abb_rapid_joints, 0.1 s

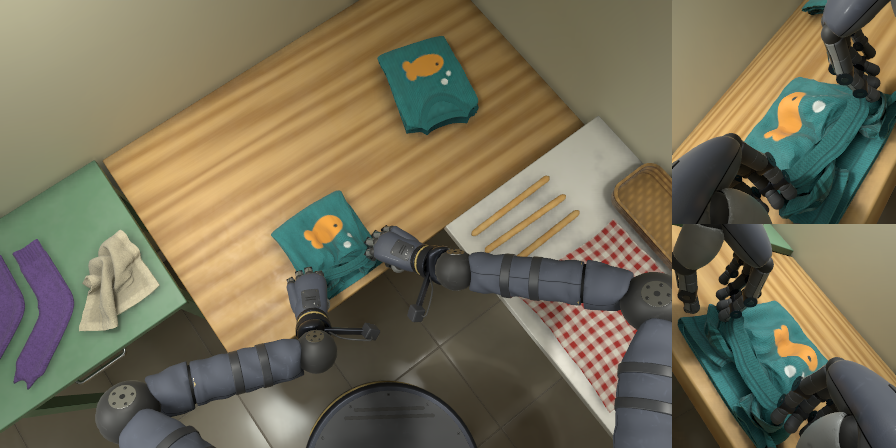R joints 85 21 -115 94 48 -25 44, 529 53 839, 9 10 -99, 53 84 13, 20, tips 15 28 125, 21 64 126, 4 64 125, -13 63 122, -28 65 109. L joints 60 54 -94 127 13 -78 92, 464 193 838, 13 3 -99, -99 -10 -13, 20, tips 15 -29 125, 21 -64 125, 4 -63 126, -12 -63 122, -28 -64 109. Torso joints 695. Base. Camera 297 162 1990, 26 -1 -96, -3 -100 0
T_ROB_R: MoveAbsJ [85.1,20.8,-115.2,94.2,48.3,-25.0,44.5], vmax, fine, tool0;
T_ROB_R: g_MoveTo 20.1;
T_ROB_R: Set_thumb [15.0,28.5,124.9];
T_ROB_R: Set_index [21.2,63.5,125.5];
T_ROB_R: Set_middle [4.0,63.6,125.2];
T_ROB_R: Set_ring [-12.8,63.4,122.0];
T_ROB_R: Set_little [-27.9,64.9,109.4];
T_ROB_L: MoveAbsJ [59.7,54.3,-94.0,127.4,12.5,-78.0,92.3], vmax, fine, tool0;
T_ROB_L: g_MoveTo 19.9;
T_ROB_L: Set_thumb [15.0,-28.6,124.7];
T_ROB_L: Set_index [20.9,-63.7,125.4];
T_ROB_L: Set_middle [4.3,-63.4,125.7];
T_ROB_L: Set_ring [-12.3,-62.9,121.8];
T_ROB_L: Set_little [-27.6,-63.8,109.4];
Set_torso [694.5];
Set_base [0.0,0.0,0.0];

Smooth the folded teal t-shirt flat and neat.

T_ROB_R: MoveAbsJ [85.1,22.1,-114.7,96.2,47.4,-25.9,45.0], vmax, fine, tool0;
T_ROB_R: g_MoveTo 28.5;
T_ROB_R: Set_thumb [15.4,24.8,124.2];
T_ROB_R: Set_index [21.3,68.6,125.5];
T_ROB_R: Set_middle [3.9,68.1,125.4];
T_ROB_R: Set_ring [-12.8,69.0,122.0];
T_ROB_R: Set_little [-27.9,70.8,109.4];
T_ROB_L: MoveAbsJ [59.3,54.0,-93.9,129.1,12.2,-79.9,92.8], vmax, fine, tool0;
T_ROB_L: g_MoveTo 28.6;
T_ROB_L: Set_thumb [15.1,-24.8,124.1];
T_ROB_L: Set_index [21.4,-68.6,124.8];
T_ROB_L: Set_middle [4.3,-68.6,125.1];
T_ROB_L: Set_ring [-12.3,-68.7,121.8];
T_ROB_L: Set_little [-27.5,-70.2,109.4];
